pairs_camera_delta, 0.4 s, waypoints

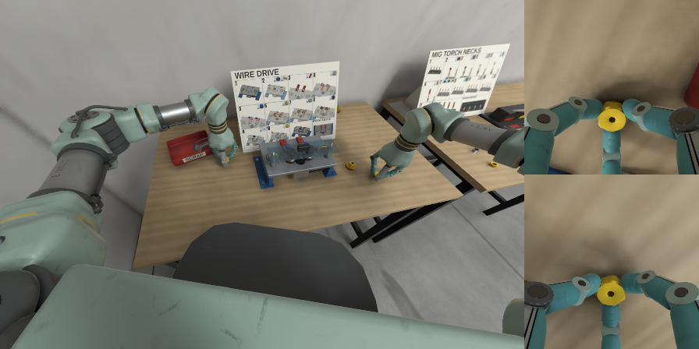R 434 0 653, 0 60 80, 35 75 -56, 22, tips 0 -20 146, 17 9 145, -15 8 145. L -146 -63 702, 0 60 80, -93 -29 22, 21, tips 0 20 146, 16 -9 146, -15 -9 145. Base. Camera 541, 0 -60 -80

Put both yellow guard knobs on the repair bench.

R: position x=+0 y=-3 z=-4 rotation rx=+0.0 ry=-0.3 rz=-0.3 grip=+8 thumb thumb_x=+0 thumb_y=-5 thumb_z=+0 index index_x=+4 index_y=+2 index_z=+0 middle middle_x=-4 middle_y=+2 middle_z=+0 | L: position x=+0 y=-4 z=-4 grip=+8 thumb thumb_x=+0 thumb_y=+5 thumb_z=+0 index index_x=+4 index_y=-2 index_z=+0 middle middle_x=-4 middle_y=-2 middle_z=+0 | base forward=+0 left=+1 turn_left=+0.0
